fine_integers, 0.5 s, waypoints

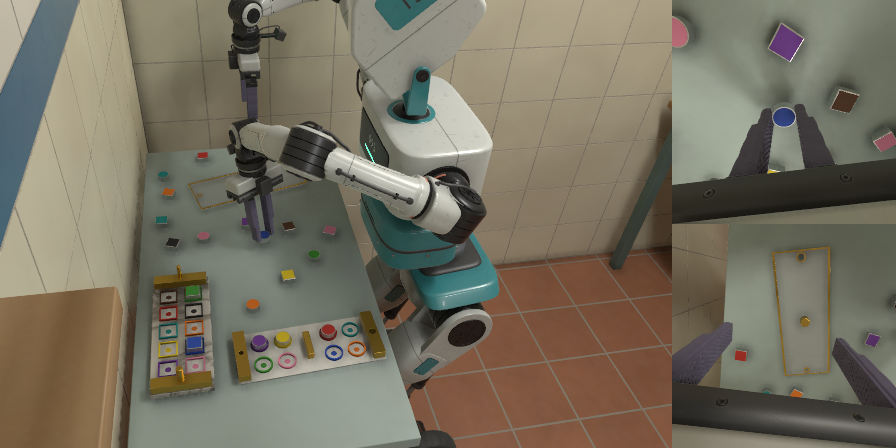R 373 -347 201, 0 0 -100, 0 100 0, 128. L 384 -49 38, -9 15 -99, -85 -53 0, 29. Base. Camera 515 1070 1014, -20 -74 -64, -97 23 5
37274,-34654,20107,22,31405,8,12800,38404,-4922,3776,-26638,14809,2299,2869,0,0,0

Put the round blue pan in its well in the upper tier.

37250,-34603,20139,23,31405,-7,12800,33285,14741,5531,-27996,12332,2408,2097,-12,1,1
